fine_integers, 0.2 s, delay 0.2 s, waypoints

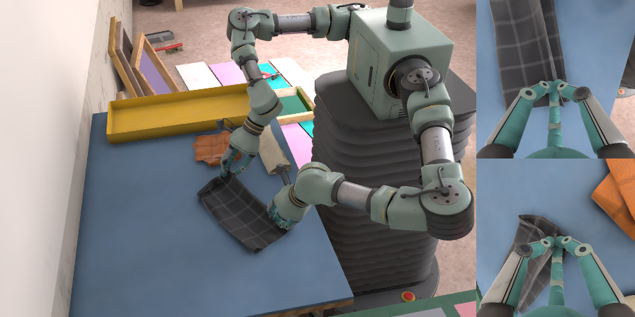R 519 59 42, 53 13 -84, -75 -39 -54, 0, tips 0 -10 148, 7 2 148, -3 5 148. L 413 266 42, 23 -47 -85, -73 -66 17, 0, tips 0 4 148, 2 -6 147, -9 -8 148. Base. Camera 619 1151 961, -10 -78 -62, -98 16 -5
51908,5872,4175,-22545,14307,-5504,0,0,-973,14827,727,218,14839,-271,467,14767,41297,26623,4196,25095,-10376,5797,0,0,412,14834,210,-601,14746,-853,-780,14814,0,0,0

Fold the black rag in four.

51639,5647,3785,-22565,14312,-5471,1722,0,987,13683,-1693,-998,13115,1723,-1026,13111,40926,26456,3803,25139,-10409,5738,1717,0,-1509,13721,-1640,908,13245,1224,712,13311,-30,-4,0
